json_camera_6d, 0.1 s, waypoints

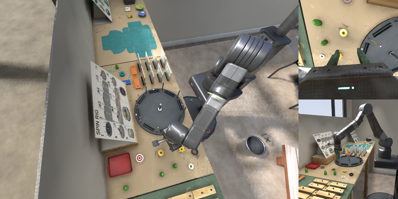R 106 236 775, -1 47 88, -45 -79 41, 56. Base. Camera 917, 2 -47 -88
{"arm": {"position": [0.106, 0.236, 0.775], "rotation": [-0.892, 0.393, -0.223, -0.452, -0.791, 0.413], "gripper": 0.056}, "base": [0.000, 0.000, 0.000]}

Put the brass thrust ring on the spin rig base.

{"arm": {"position": [0.075, 0.297, 0.817], "rotation": [-0.878, 0.414, -0.238, -0.478, -0.778, 0.408], "gripper": 0.056}, "base": [0.000, -0.001, 0.000]}
